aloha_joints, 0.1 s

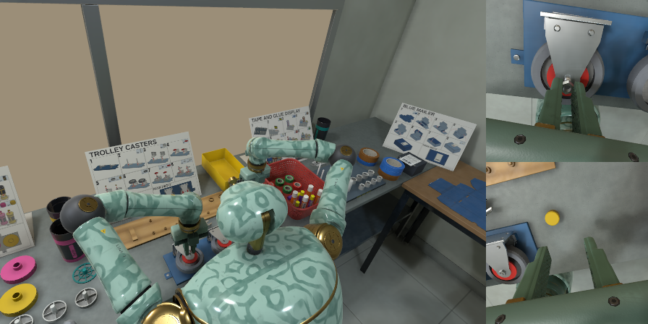R joints 149 53 -120 116 146 -102 87, 469 -254 176, 1 0 -100, -1 -100 0, 40. L joints 134 19 -111 122 132 -80 110, 394 48 92, -1 1 -100, -11 -99 0, 12. Torso joints 189. Base. Camera -184 315 926, 64 -50 -58, -55 -83 10
[2.345, 0.334, -1.938, 2.134, 2.303, -1.396, 1.928, 0.11, 2.593, 0.921, -2.098, 2.017, 2.547, -1.781, 1.521, 0.36, 0.189, 0.000, 0.000, 0.000]

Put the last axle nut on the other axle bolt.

[2.334, 0.327, -1.944, 2.136, 2.285, -1.387, 1.933, 0.00, 2.593, 0.921, -2.098, 2.016, 2.547, -1.781, 1.521, 0.36, 0.189, 0.000, 0.000, 0.000]
